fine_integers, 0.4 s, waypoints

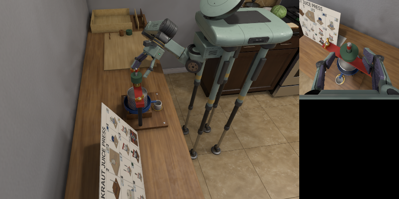R 628 264 299, 61 35 -71, 50 -86 0, 78. Base. Camera 709 1066 907, -11 -69 -71, -99 15 1
62763,26447,29876,-26398,-7154,-10925,7763,0,0,0

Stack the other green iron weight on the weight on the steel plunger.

60462,22972,32070,-26600,-6727,-11030,7761,-6,-9,-2
